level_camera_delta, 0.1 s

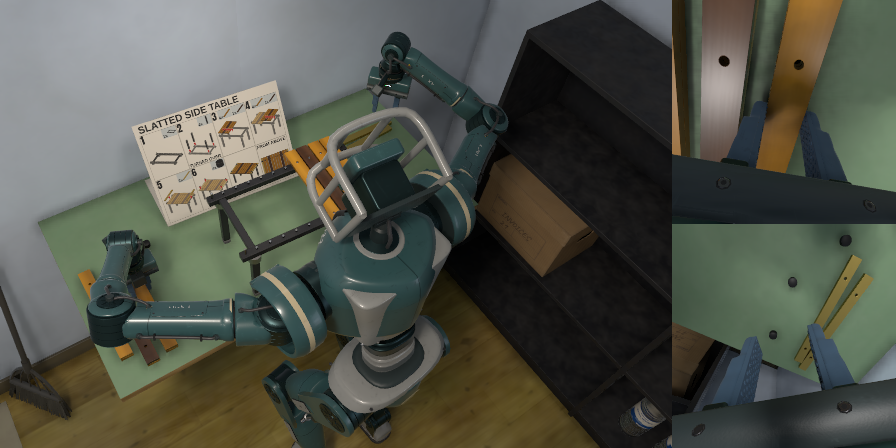R 216 1143 1224, 0 100 1, -96 0 26, 42. L -411 1391 773, 0 100 0, 83 0 56, 31. Base. Camera 1416, 6 81 59, 100 -7 0

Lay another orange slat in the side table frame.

L500498500500500500469 B500500500
